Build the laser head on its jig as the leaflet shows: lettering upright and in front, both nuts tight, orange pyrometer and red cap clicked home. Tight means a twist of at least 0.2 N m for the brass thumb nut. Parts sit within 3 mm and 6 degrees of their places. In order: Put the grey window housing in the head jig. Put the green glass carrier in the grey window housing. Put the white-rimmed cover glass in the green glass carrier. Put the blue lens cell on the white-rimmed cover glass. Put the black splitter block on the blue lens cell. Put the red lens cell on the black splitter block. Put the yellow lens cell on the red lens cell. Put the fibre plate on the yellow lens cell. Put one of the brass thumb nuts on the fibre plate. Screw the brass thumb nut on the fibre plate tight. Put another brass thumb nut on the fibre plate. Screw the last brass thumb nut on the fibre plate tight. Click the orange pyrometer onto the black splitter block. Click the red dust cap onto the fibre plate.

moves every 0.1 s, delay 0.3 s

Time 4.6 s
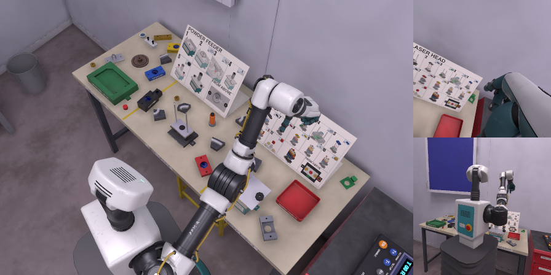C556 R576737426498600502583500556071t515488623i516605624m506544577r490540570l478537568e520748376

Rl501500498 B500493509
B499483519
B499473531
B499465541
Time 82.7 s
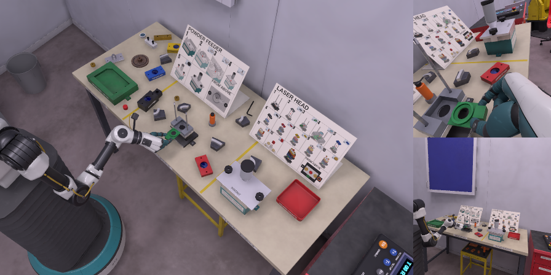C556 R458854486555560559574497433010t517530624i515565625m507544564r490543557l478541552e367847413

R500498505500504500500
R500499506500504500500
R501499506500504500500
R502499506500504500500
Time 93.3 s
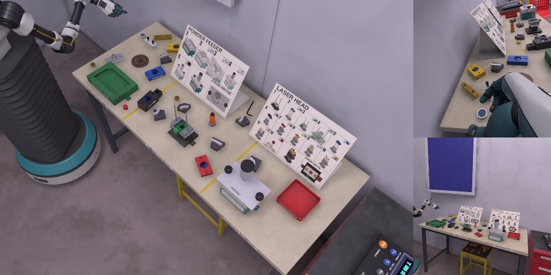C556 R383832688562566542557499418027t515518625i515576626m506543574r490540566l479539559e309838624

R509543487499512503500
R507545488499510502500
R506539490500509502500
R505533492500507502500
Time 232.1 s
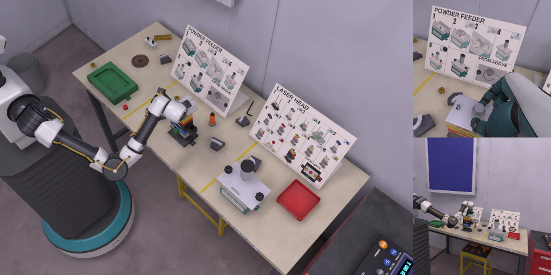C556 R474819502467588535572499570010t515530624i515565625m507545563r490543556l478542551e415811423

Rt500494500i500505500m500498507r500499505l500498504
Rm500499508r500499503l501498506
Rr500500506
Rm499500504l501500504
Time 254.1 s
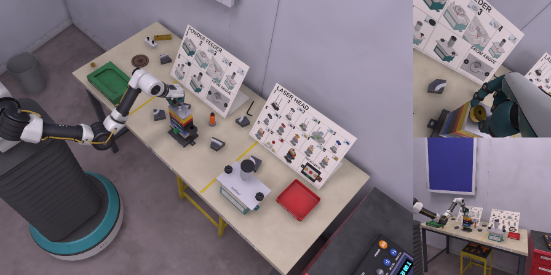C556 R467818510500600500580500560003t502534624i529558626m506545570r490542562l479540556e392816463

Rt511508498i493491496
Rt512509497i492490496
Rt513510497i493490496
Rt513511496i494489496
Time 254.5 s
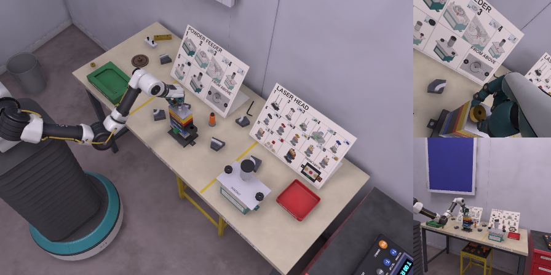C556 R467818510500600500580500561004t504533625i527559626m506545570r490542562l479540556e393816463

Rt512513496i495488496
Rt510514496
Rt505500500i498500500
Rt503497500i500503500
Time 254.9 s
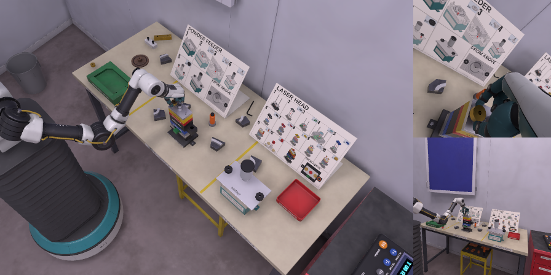C556 R467818510500600500580500561011t513528625i517563626m506545570r490542562l479540556e393816463

Rt502496500i500504500
Rt497497499i503503499
Rt489500499i509500499
Rt484505500i514496500
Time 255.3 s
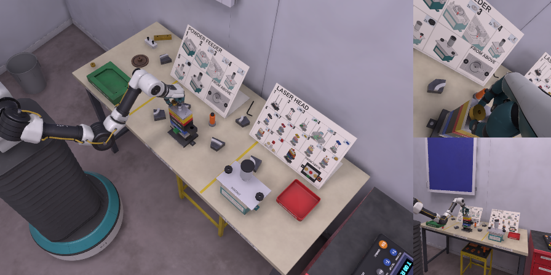C556 R467818510500600500580500561014t517526625i515566626m506545570r490542562l479540556e393816463

Rt485507500i514493500
Rt493509500i507492500
Rt502511499i499489498
Rt509513499i493487497
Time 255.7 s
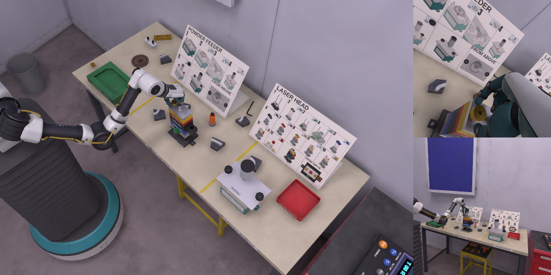C556 R467818510500600500580500561014t505526624i526566626m506545570r490542562l479540556e392816463

Rt511509499
Rt511508499
Rt511508499i494491497
Rt511508498i493491496
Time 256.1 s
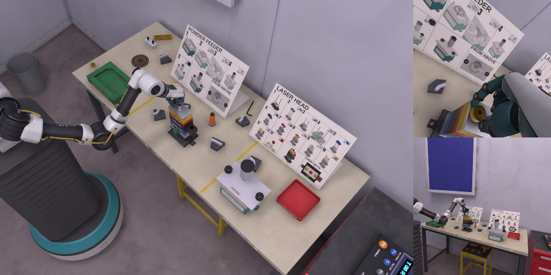C556 R467818510500600500580500561002t502534624i529558626m506545570r490542562l479540556e392816463

Rt512509497i493490495
Rt512510496i493490495
Rt512511496i494489495
Rt511512496i494488496
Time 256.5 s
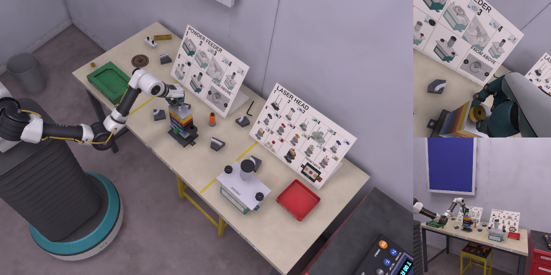C556 R467818510500600500580500561007t507531625i525561626m506545570r490542562l479540556e393816463

Rt509513496
Rt504500500i497500500
Rt502498500i499502500
Rt501495500i499504500
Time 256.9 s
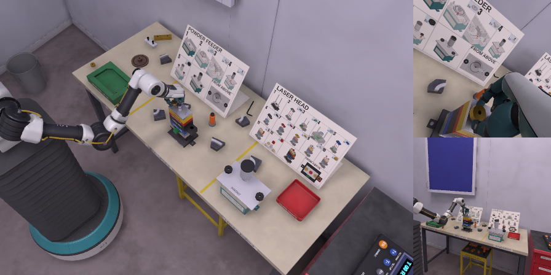C556 R467818510500600500580500561010t516528624i516563626m506545570r490542562l479540556e392816463

Rt499496500i501503500
Rt493498500i507502500
Rt486503500i513498500
Rt484507500i515494500
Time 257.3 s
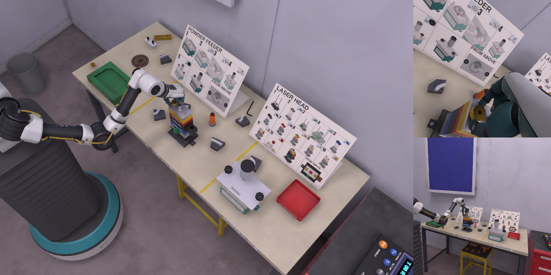C556 R467818510500600500580500561016t517524624i515567626m506545570r490542562l479540556e392816463

Rt489509500i510492500
Rt498510499i502490498
Rt507512499i495488497
Rt510513498i492487496
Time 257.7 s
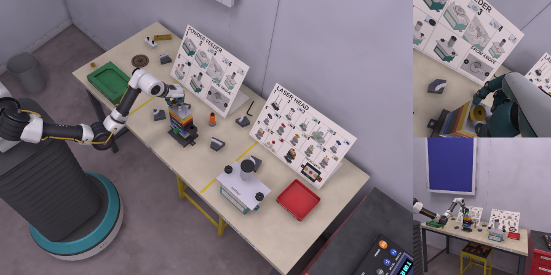C556 R467818510500600500580500561009t501529625i531562626m506545570r490542562l479540556e392816463

Rt511507499i494491497
Ri494491497
Rt511507498i494491496
Rt512508498i494491496
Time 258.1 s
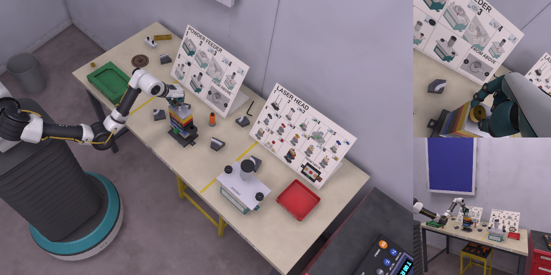C556 R467818510500600500580500561001t502535624i529558626m506545570r490542562l479540556e392816463

Rt512509497i493491496
Rt513510497i494490496
Rt512511496i494489496
Rt511513496i496488496
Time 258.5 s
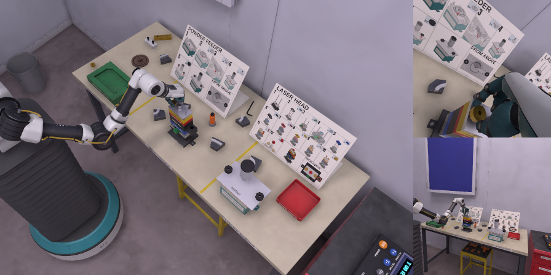C556 R467818510500600500580500561007t507531624i524561626m506545570r490542562l479540556e393816463

hold
Rt504499500i497502500
Rt502496500i498504500
Ri499505500
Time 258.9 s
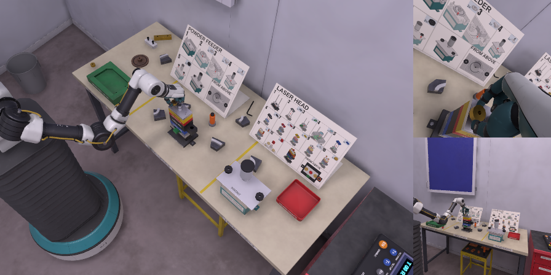C556 R467818510500600500580500561011t514528624i517563626m506545570r490542562l479540556e393816463

Rt495497500i504503500
Rt489501500i511499500
Rt484505500i515495500
Rt486508499i513493499
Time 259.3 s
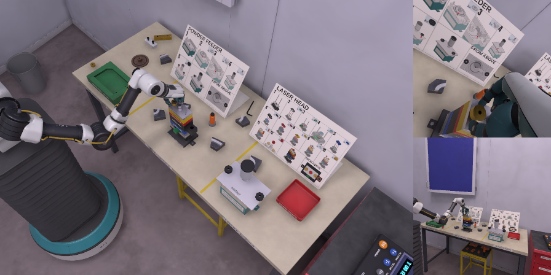C556 R467818510500600500580500561016t517525625i515567626m506545570r490542562l479540556e392816463

Rt494509500i505492499
Rt504511499i497489498
Rt510513499i493487497
Rt512508499
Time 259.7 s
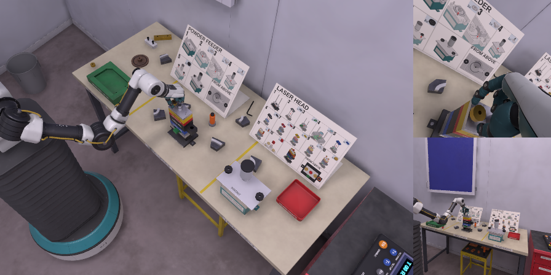C556 R467818510500600500580500561009t500529624i531562626m506545570r490542562l479540556e392816463

Ri494491497
Ri494491496
Rt511508498i493491496
Rt512509497i493490495
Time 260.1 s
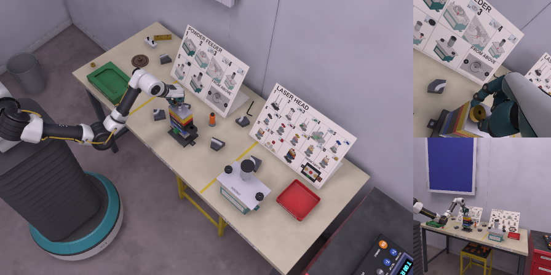C556 R467818510500600500580500560003t504533624i529558626m506545570r490542562l479540556e393816463

Rt513510497i493490496
Rt513511496i494489496
Rt512513496i495488496
Rt510514496
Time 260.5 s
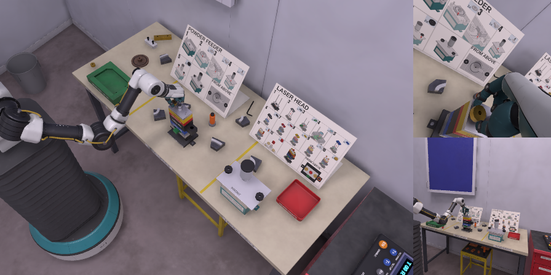C556 R467818510500600500580500561008t507530624i523561626m506545570r490542562l479540556e393816463

Rt505501500i497500500
Rt503498500i499503500
Rt502496500i499504500
Rt499497499i502503499
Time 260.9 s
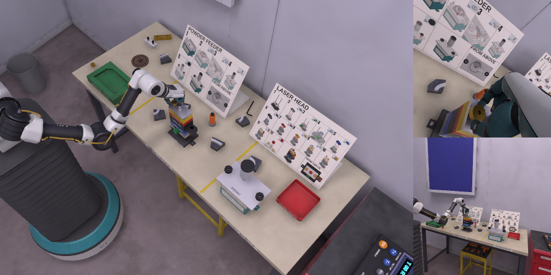C556 R467818510500600500580500561011t515528625i516563626m506545570r490542562l479540556e393816463

Rt491499499i508500499
Rt485504500i514497500
Rt484507500i514493500
Rt491509500i509492500
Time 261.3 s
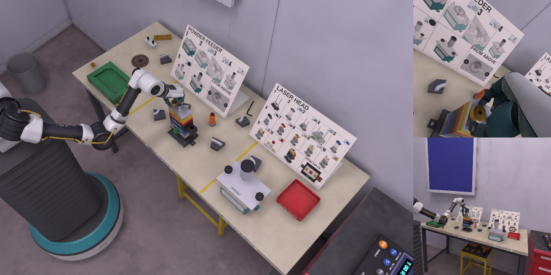C556 R467818510500600500580500561017t514524624i518567625m506545570r490542562l479540556e392816463

Rt500511499i500490498
Rt508513499i494488497
Rt510512498i492487496
Rt511508499i494490497
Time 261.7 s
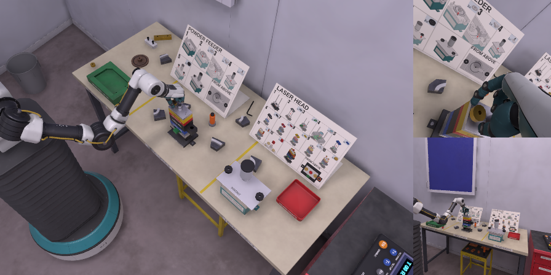C556 R467818510500600500580500561004t500533624i531559625m506545570r490542562l479540556e392816463

Rt512507499i494491497
Rt512508498i494491496
Rt512509498i493490496
Rt512510497i493490496
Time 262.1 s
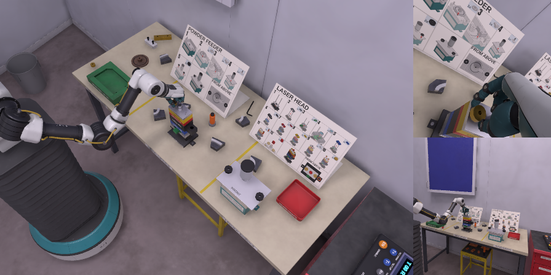C556 R467818510500600500580500561004t503533624i528559626m506545570r490542562l479540556e393816463

Rt512511497i494489496
Rt511512496i495488496
Rt509513496i496487496
Rt508514496i498487496
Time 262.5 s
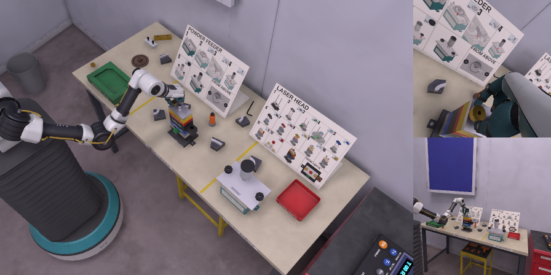C556 R467818510500600500580500561009t511529625i521563626m506545570r490542562l479540556e393816463

Rt503498499i498502499
Rt501495500i499505500
Rt499495500i500504500
Rt494498500i506502500
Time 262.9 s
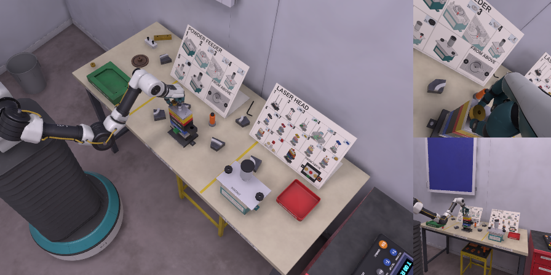C556 R467818510500600500580500561010t517528625i515563626m506545570r490542562l479540556e393816463

Rt487502500i512498500
Rt484506500i515494500
Rt488508500i511493500
Rt497509499i504491499
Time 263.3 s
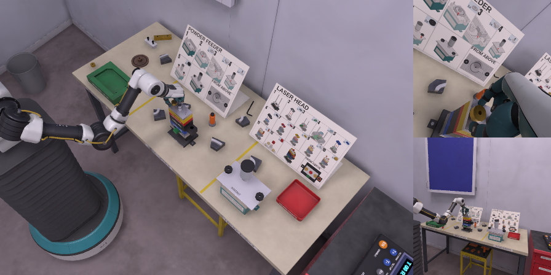C556 R467818510500600500580500561016t512524625i521567626m506545570r490542562l479540556e392816463

Rt505512499i496489498
Rt510513498i493487496
Rt511508499i494491497
Ri494491497
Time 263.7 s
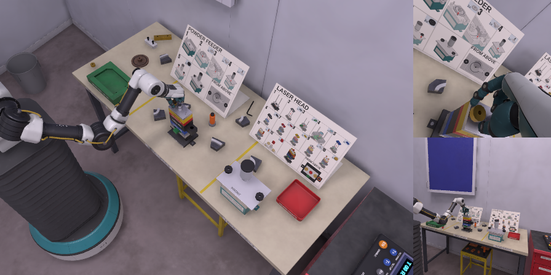C556 R467818510500600500580500561002t502534624i530558625m506545570r490542562l479540556e392816463

Rt511507498i494491496
Rt511508498i493491496
Rt512509497i493491495
Rt512510497i493490496
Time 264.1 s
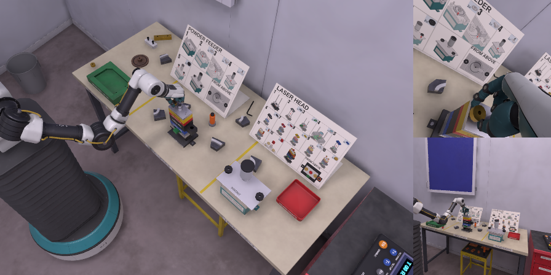C556 R467818510500600500580500561004t504533624i527559626m506545570r490542562l479540556e393816463

Rt512511497i494489496
Rt511513496i496488496
R498498500
Rt504500500i498501500
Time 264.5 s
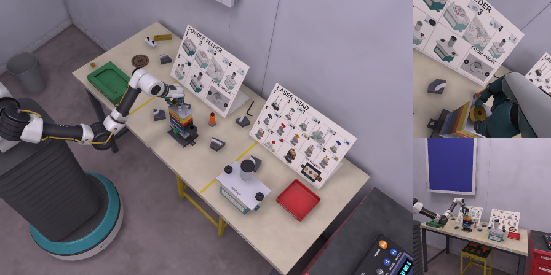C556 R467818510500600500580500561009t510529625i521562626m506545570r490542562l479540556e393816463

Rt503497500i498504500
Rt502496500i498504500
Rt497497499i503503499
Rt489500500i509500500
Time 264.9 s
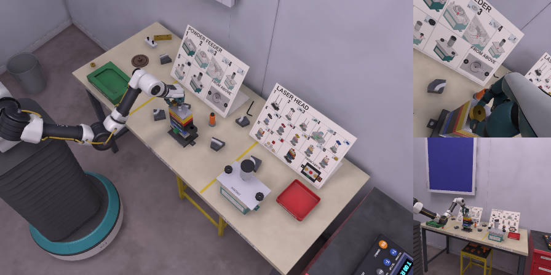C556 R467818510500600500580500561012t516527625i516564626m506545570r490542562l479540556e392816463

Rt484504500i514496500
Rt485507500i514493500
Rt493509499i507492499
Rt502511499i499490498
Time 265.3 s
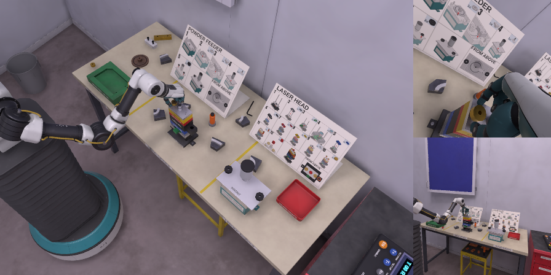C556 R467818510500600500580500561015t508525625i524566626m506545570r490542562l479540556e392816463

Rt509513499i493487497
Rt511509499
Rt511508499
Ri494491497
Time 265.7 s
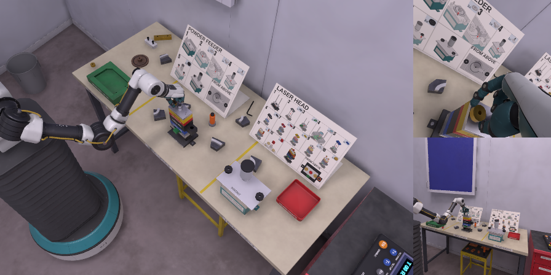C556 R467818510500600500580500560002t502534624i530558625m506545570r490542562l479540556e392816463

Rt511508498i493491496
Rt512508498i493491496
Rt513509497i493490496
Rt513511496i494489495
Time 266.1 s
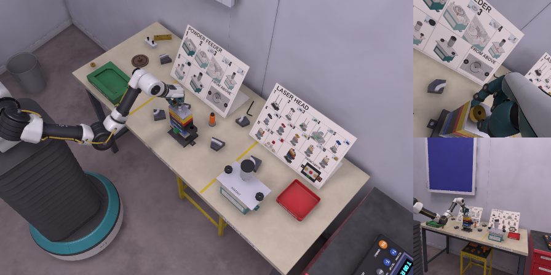C556 R467818510500600500580500561005t504532625i527559626m506545570r490542562l479540556e393816463

Rt512512496i494489496
Rt511514496
Rt506501500i497500500
Rt504499500i499502500
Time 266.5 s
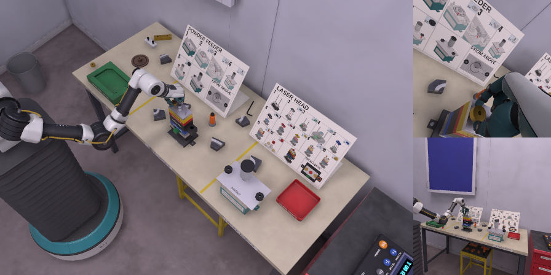C556 R467818510500600500580500561011t512528624i518563626m506545570r490542562l479540556e392816463

Rt502496500i499504500
Rt500497499i501503499
Rt492499499i506501499
Rt486503500i513497500
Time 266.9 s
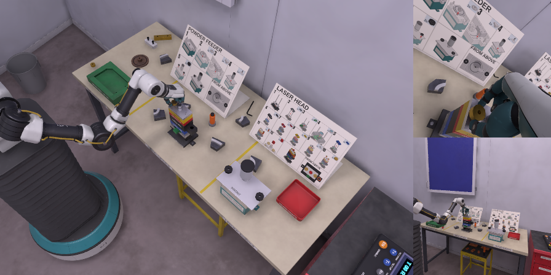C556 R467818510500600500580500561014t517526625i515566626m506545570r490542562l479540556e392816463

Rt484507500i515494500
Rt489508500i510492500
Rt499510500i502491499
Rt507512499i495488497
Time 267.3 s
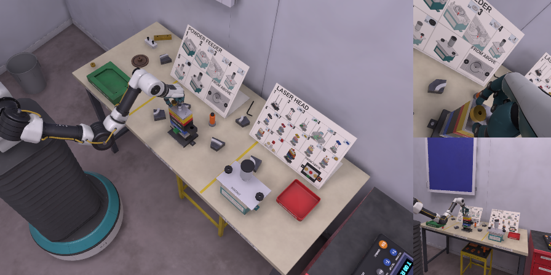C556 R467818510500600500580500561015t507525624i524566626m506545570r490542562l479540556e392816463

Rt510513498i493487496
Rt511508499i494490497
Rt511508499i494491497
Rt512508498i493491496
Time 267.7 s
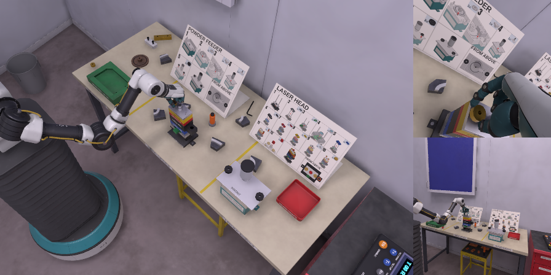C556 R467818510500600500580500560002t502534624i530558625m506545570r490542562l479540556e392816463

Rt512509498i492490496
Rt512510497i492490496
Rt513511497i493489496
Rt511512496i494488496
Rt510514496
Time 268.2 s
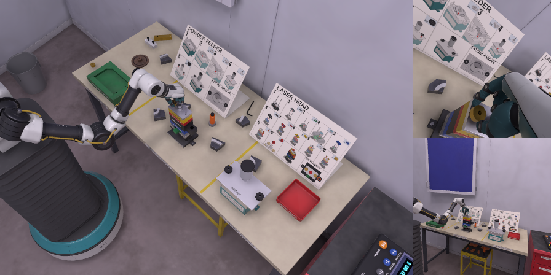C556 R467818510500600500580500561007t507530625i525561626m506545570r490542562l479540556e392816463

hold
Rt503499499i499501499
Rt501496499i499504499
Rt500496499i499504499
